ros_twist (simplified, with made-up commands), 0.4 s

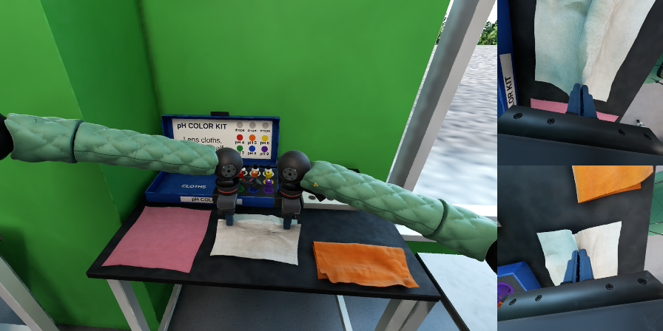R 696 -71 868, 0 0 -100, -100 0 0, 2. L 697 108 870, 0 0 -100, -100 0 0, 2. Base. Camera 154 7 1388, 86 7 -50, 8 -100 0

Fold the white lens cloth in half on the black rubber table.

right_twist: {linear: {x: 0.025, y: 0.000, z: 0.085}, angular: {x: 0.00, y: 0.00, z: 0.00}}
right_gripper: {position: 0.004}
left_twist: {linear: {x: 0.025, y: -0.001, z: 0.084}, angular: {x: 0.00, y: 0.00, z: 0.00}}
left_gripper: {position: 0.004}
cmd_vel: {linear: {x: 0.000, y: 0.000}, angular: {z: 0.000}}
